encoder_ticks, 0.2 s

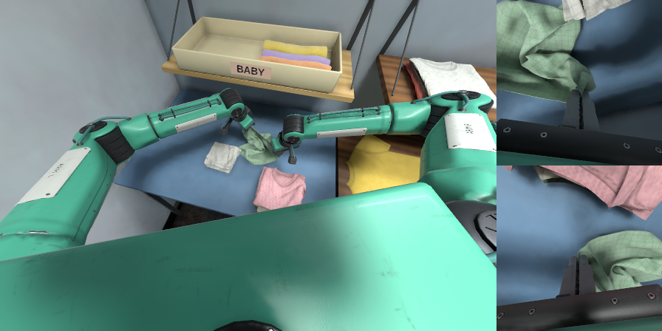R joints 75 51 -105 116 56 -67 69, 514 -234 65, 21 0 -98, -8 100 -2, 2. L joints 71 10 -87 81 59 -63 13, 648 -107 120, 30 -31 -90, 86 49 12, 2. Torso joints 673. Base. Camera 122 -14 687, 49 -9 -87, -18 -98 0
2902,2632,855,3364,2688,1285,2834,2,2850,2165,1053,2973,2719,1327,2195,2,673,0,0,2048

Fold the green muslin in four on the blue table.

2924,2626,850,3382,2680,1275,2799,3,2846,2181,1070,2985,2708,1304,2274,3,673,0,0,2048
